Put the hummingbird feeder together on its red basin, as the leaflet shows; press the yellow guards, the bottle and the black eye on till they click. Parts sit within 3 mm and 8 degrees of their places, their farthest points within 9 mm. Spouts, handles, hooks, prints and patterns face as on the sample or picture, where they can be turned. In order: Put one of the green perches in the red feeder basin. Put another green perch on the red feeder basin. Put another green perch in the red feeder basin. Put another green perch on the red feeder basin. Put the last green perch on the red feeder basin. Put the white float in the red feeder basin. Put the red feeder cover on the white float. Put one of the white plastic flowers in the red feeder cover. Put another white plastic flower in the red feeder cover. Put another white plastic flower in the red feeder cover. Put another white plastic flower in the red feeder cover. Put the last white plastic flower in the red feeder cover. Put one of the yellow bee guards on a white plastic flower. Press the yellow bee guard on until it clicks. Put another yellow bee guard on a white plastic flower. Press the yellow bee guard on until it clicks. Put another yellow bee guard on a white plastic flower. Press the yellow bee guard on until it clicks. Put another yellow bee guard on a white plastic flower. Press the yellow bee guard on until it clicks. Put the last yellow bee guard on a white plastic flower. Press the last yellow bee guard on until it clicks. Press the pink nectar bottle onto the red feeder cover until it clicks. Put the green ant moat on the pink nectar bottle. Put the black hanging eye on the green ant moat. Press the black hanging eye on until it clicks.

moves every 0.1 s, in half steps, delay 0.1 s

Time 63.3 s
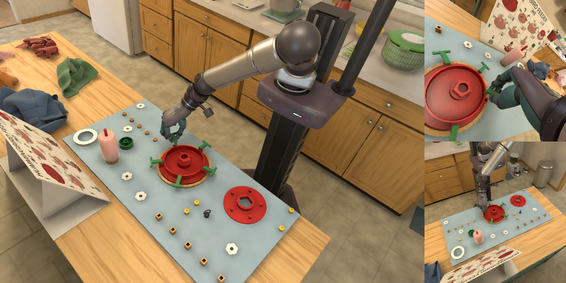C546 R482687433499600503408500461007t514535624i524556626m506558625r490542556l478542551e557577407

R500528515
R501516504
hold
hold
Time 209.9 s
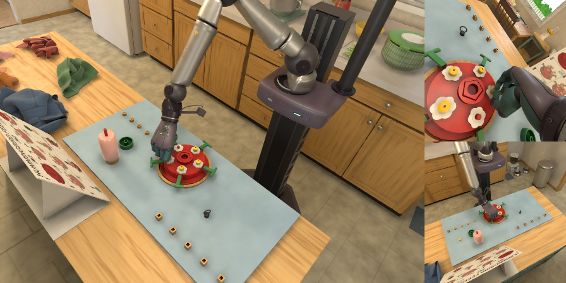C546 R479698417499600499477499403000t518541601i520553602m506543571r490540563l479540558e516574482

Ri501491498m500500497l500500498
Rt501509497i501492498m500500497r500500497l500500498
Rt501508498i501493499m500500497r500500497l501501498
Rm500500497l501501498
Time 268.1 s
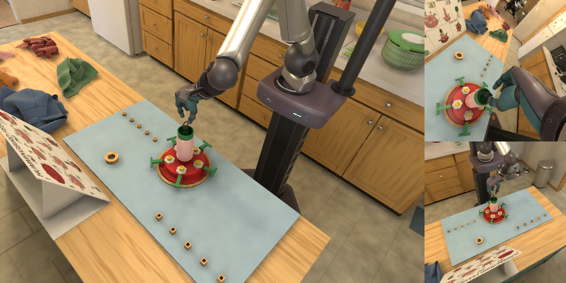C546 R493650419500600500430500571010t515529624i515565626m506544574r490540566l479539560e550545462

Rt500503500i501495500l501500500
Rt500504500i501495500
hold
Rt500504500
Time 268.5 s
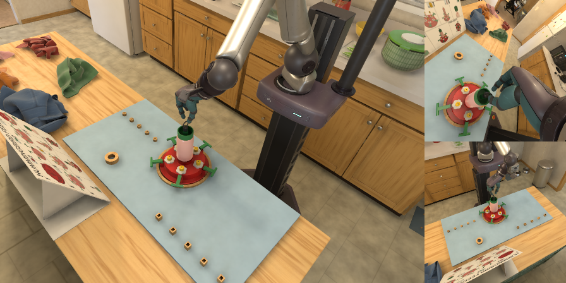C546 R493650419500600500430500572004t515532624i516558626m506544574r490540566l479539560e550545462

Rt500501500i500498500
Rt500505499i500494498m500500499r500500499l500500499
Rt500501499i500498499m500500501r500501500l499500500
Rt500502500i500501500m500500501
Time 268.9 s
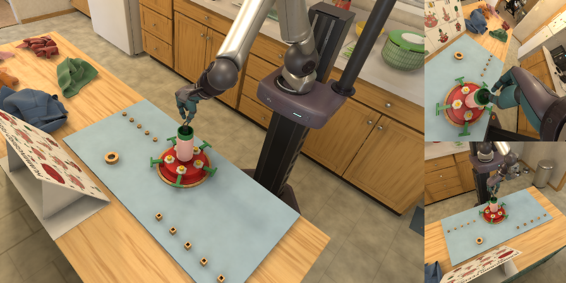C546 R493650419500600500430500572000t515536624i516554625m506544574r490540566l479539559e550545462

Rm500500501r500500501
Rl501500500
Rl501500500
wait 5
R501502502
R501506502
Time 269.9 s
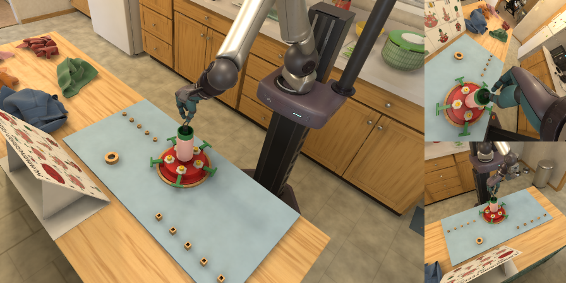C546 R493650419500600500430500572000t515537624i516556625m506544575r490540566l479539560e550545462

R501510502
R501514502
R501514502
R501514502
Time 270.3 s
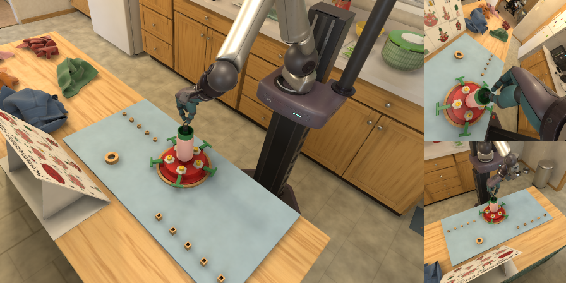C546 R493652419500600500430500572000t515537624i516556625m506544575r490540566l479539560e549546462

R501514502
R501514502
R501514502
R499514502e487508501
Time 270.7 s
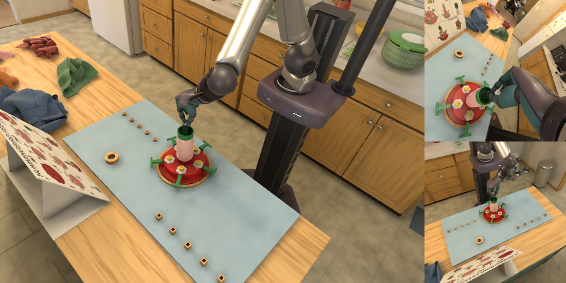C546 R493654419500600501430500572000t515537624i516556625m506544575r490540566l479539560e548547461

R499514502
R501514502
R501512502
hold
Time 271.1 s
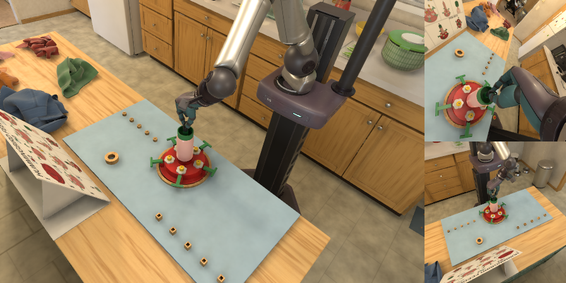C546 R493657419500600500430500572000t515537624i516556625m506544575r490540566l479539560e546548461

hold
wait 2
R501508502
R502516501
R502524501i500501500
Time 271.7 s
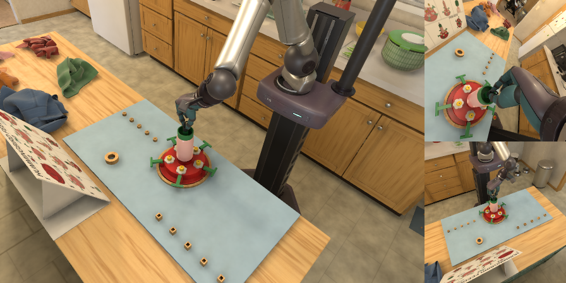C546 R493658419500600500430500572000t515537624i516556625m506544575r490540566l479539560e545548460

R504528499498500499500
R504528499
hold
Rt501506498i501494498m500500498r500500498l500500499
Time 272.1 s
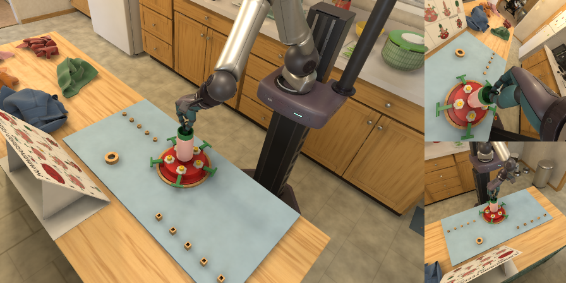C546 R493659419499600500430499572000t515537624i516557625m506544575r490540566l479539560e545549460

R504524501m500500497r500500497l500500498
hold
Rm500500497r500501498l500500498
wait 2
R504514501
R504506501
R502498501
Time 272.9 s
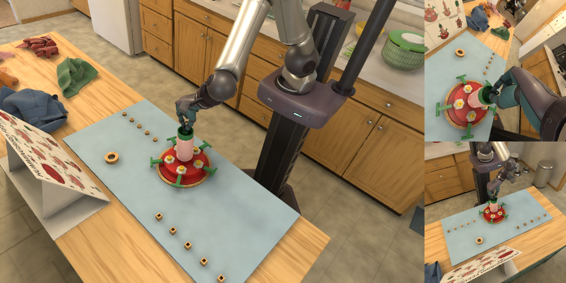C546 R493659419499600500430499572000t515537623i516556625m506544570r490541563l479539557e545549460

R501492502t501504499i501496499
R501492502t500501500i500499500
Rt500498500i500501500
Rt499495500i499505500
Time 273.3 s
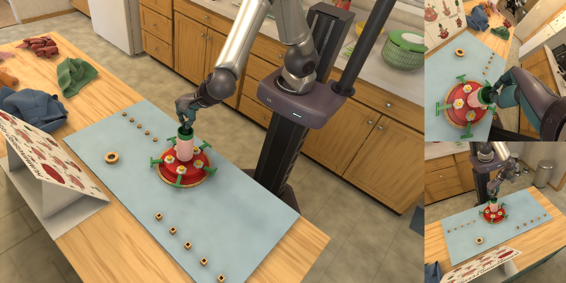C546 R493658419500600500430500572000t515539623i517555624m506544570r490541563l479539557e546548460

Rt499495500
Rt500495501i499505501m500500501r500500501l500500501
Rt500496501i499504501m500500502r500500502l500500502
Rm500500502
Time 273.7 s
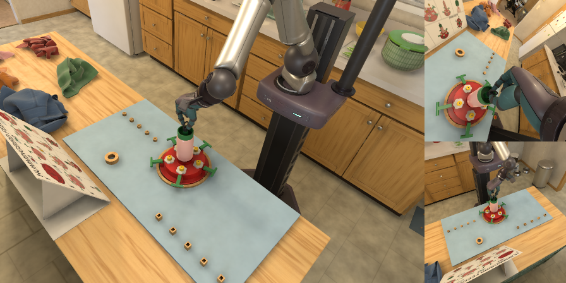C546 R493657419500600500430500572005t514533624i516561625m506544571r490541564l478539558e546548460

Rm500500502r500500502
Rt501499500i500501500m500500502r500499501l500500501
R501496502t501494500i500506500
R501482502t501482500i500518500
R501462502t500471500i500529500
R509434506t500464499i500535499e535476524
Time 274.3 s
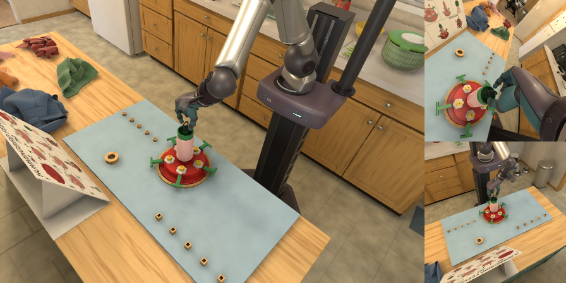C546 R493657419500600500430500572016t515526624i516568625m506544574r490540566l478539559e546548461

R520416511t500472498i500527498e553468533
R546426529e573462538
R573448544e587460538
R591472555
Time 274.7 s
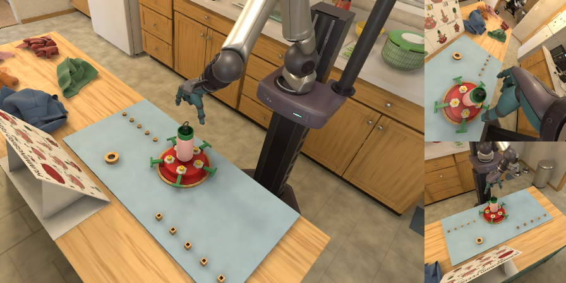C546 R497644421500600500430500572070t515489623i515605624m506544574r490540566l478539559e554543465

R595484556t500499500
R580490548
R561492537
R537496524
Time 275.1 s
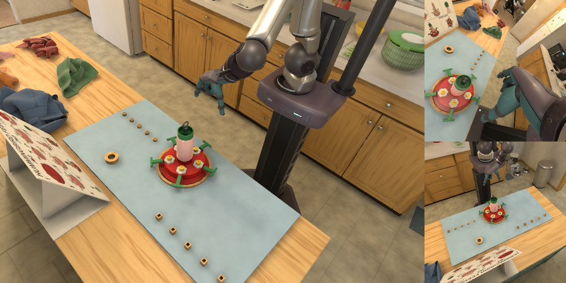C546 R512642430499600500430500572072t515488623i515605624m506544574r490540566l478539559e570537471

R517498513
hold
hold
hold
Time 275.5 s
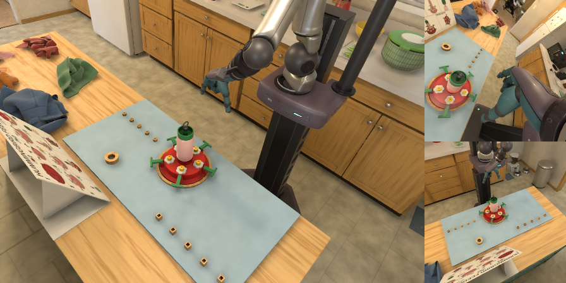C546 R515641432500600500430500572072t515488623i515605624m506544574r490540566l478539559e576536472

hold
hold
hold
hold
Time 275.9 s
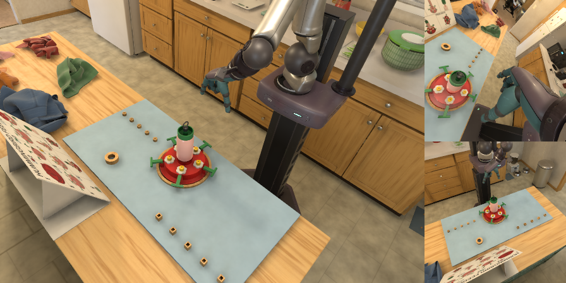C546 R515641432500600500430500572072t515488623i515605624m506544574r490540566l478539559e576536472

hold
hold
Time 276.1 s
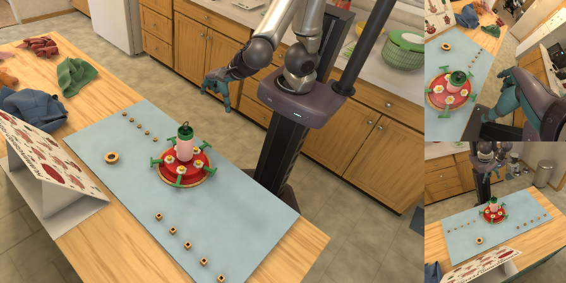C546 R515641432500600500430500572072t515488623i515605624m506544574r490540566l478539559e576536472

hold
hold
hold
hold
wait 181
done
